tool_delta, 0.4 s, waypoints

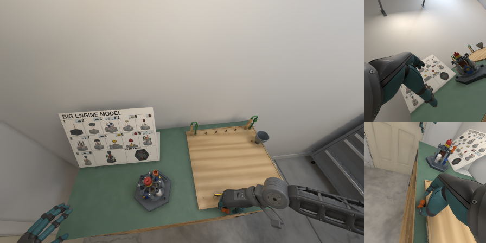R 190 680 68, -5 98 -20, -97 0 23, 25, tips 15 19 124, 15 75 126, 7 44 74, -10 40 66. L -390 572 16, 34 64 68, -27 76 -58, 96, tips 15 12 123, 21 -106 124, 4 -106 125, -13 -107 122. Base. Camera 721, 0 78 62, 100 0 0

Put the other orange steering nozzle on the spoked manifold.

R496500525501500501499t500500500i500501500m500500500r500500500 L500500500 B500500500
